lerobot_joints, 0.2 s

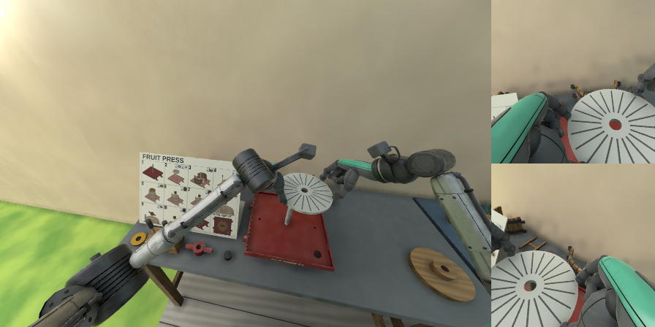R joints 4 42 15 123 63 -83 26, 434 -271 270, -1 45 -89, 100 2 0, 35, tips 11 12 124, 13 82 125, 6 44 67, -10 40 60, -21 40 54. L joints 44 7 -54 111 17 -89 77, 433 -134 273, 1 -46 -89, -100 -3 0, 42, tips 10 -8 124, 13 -86 125, 6 -44 72, -10 -41 64, -21 -39 58. Torso joints 351. Base. Camera 104 -5 623, 80 -5 -60, -6 -100 0
{"right_j1.pos": 4.1, "right_j2.pos": 41.6, "right_j3.pos": 15.0, "right_j4.pos": 123.0, "right_j5.pos": 63.4, "right_j6.pos": -82.6, "right_j7.pos": 25.7, "right_grip.pos": 37, "right_thumb_x.pos": 10.7, "right_thumb_y.pos": 12.4, "right_thumb_z.pos": 123.9, "right_index_x.pos": 13.3, "right_index_y.pos": 82.1, "right_index_z.pos": 125.1, "right_middle_x.pos": 6.4, "right_middle_y.pos": 43.6, "right_middle_z.pos": 67.1, "right_ring_x.pos": -9.7, "right_ring_y.pos": 39.8, "right_ring_z.pos": 59.8, "right_little_x.pos": -21.0, "right_little_y.pos": 39.7, "right_little_z.pos": 54.2, "left_j1.pos": 44.5, "left_j2.pos": 6.9, "left_j3.pos": -54.4, "left_j4.pos": 111.4, "left_j5.pos": 17.1, "left_j6.pos": -89.2, "left_j7.pos": 76.6, "left_grip.pos": 44, "left_thumb_x.pos": 10.3, "left_thumb_y.pos": -8.1, "left_thumb_z.pos": 124.1, "left_index_x.pos": 13.4, "left_index_y.pos": -86.0, "left_index_z.pos": 124.8, "left_middle_x.pos": 6.3, "left_middle_y.pos": -43.7, "left_middle_z.pos": 72.2, "left_ring_x.pos": -9.5, "left_ring_y.pos": -40.7, "left_ring_z.pos": 64.0, "left_little_x.pos": -21.3, "left_little_y.pos": -39.2, "left_little_z.pos": 57.7, "t1.pos": 350.9, "forward.pos": 0.0, "left.pos": 0.0, "turn_left.pos": 0.0}

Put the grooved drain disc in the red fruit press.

{"right_j1.pos": 9.3, "right_j2.pos": 41.4, "right_j3.pos": 9.1, "right_j4.pos": 120.2, "right_j5.pos": 61.3, "right_j6.pos": -81.2, "right_j7.pos": 27.3, "right_grip.pos": 40, "right_thumb_x.pos": 15.2, "right_thumb_y.pos": 9.9, "right_thumb_z.pos": 124.0, "right_index_x.pos": 15.3, "right_index_y.pos": 83.1, "right_index_z.pos": 125.3, "right_middle_x.pos": 6.4, "right_middle_y.pos": 44.1, "right_middle_z.pos": 67.1, "right_ring_x.pos": -9.7, "right_ring_y.pos": 40.3, "right_ring_z.pos": 59.0, "right_little_x.pos": -20.7, "right_little_y.pos": 40.5, "right_little_z.pos": 53.2, "left_j1.pos": 45.3, "left_j2.pos": 8.4, "left_j3.pos": -52.6, "left_j4.pos": 109.3, "left_j5.pos": 19.4, "left_j6.pos": -86.5, "left_j7.pos": 74.4, "left_grip.pos": 44, "left_thumb_x.pos": 15.1, "left_thumb_y.pos": -8.6, "left_thumb_z.pos": 124.7, "left_index_x.pos": 15.2, "left_index_y.pos": -86.5, "left_index_z.pos": 125.0, "left_middle_x.pos": 6.3, "left_middle_y.pos": -43.7, "left_middle_z.pos": 72.1, "left_ring_x.pos": -9.6, "left_ring_y.pos": -40.8, "left_ring_z.pos": 63.6, "left_little_x.pos": -21.2, "left_little_y.pos": -39.2, "left_little_z.pos": 58.2, "t1.pos": 351.6, "forward.pos": 0.0, "left.pos": 0.0, "turn_left.pos": 0.0}
